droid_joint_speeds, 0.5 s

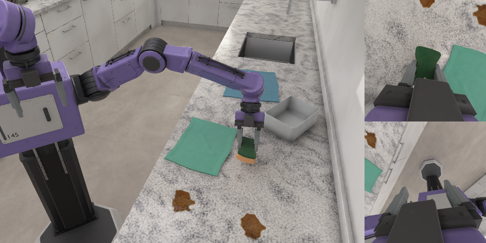R joints 141 2 90 70 87 137 -156, 351 71 335, 0 0 -100, 0 -100 0, 94. L joints 137 34 -44 59 64 -84 -86, 505 646 77, 40 -24 -88, -66 -74 -10, 45. Torso joints 768. Camera 1043 113 744, -70 36 -61, 46 89 0

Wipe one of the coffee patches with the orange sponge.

[0.00, 0.00, 0.00, 0.00, 0.00, 0.00, 0.00, 0.00, 0.21, -0.71, 0.05, 0.95, 0.16, 0.72, 0.10, 0.55, 0.000]
